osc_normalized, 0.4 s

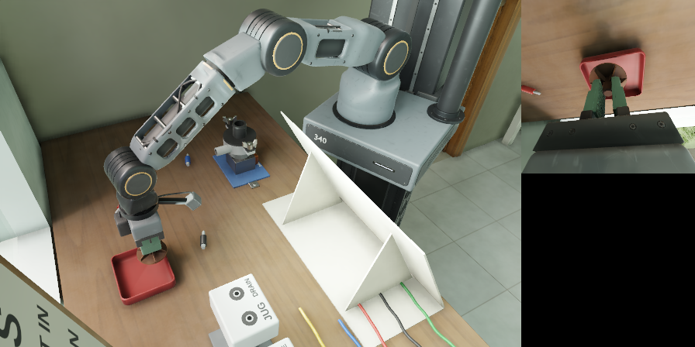R 640 -162 85, 0 0 -100, 42 91 0, 15. Base. Camera 904 331 722, -59 -47 -66, -62 78 1

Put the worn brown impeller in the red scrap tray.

[0.110, 0.006, -0.028, 0.011, 0.002, 0.000, 0.99, 0.000, 0.000, 0.000]
